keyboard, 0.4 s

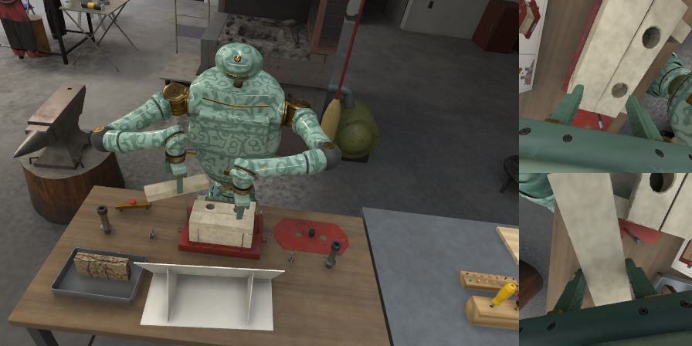R -212 900 993, 0 100 0, 43 0 -90, 56. L 18 896 894, -4 98 20, -18 -21 96, 63. Base. Camera 1108, 7 63 77, 99 -10 0

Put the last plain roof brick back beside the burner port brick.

R> d89 r17 w10 e14 x10 L> d66 f5 w16 k3 q17 l1
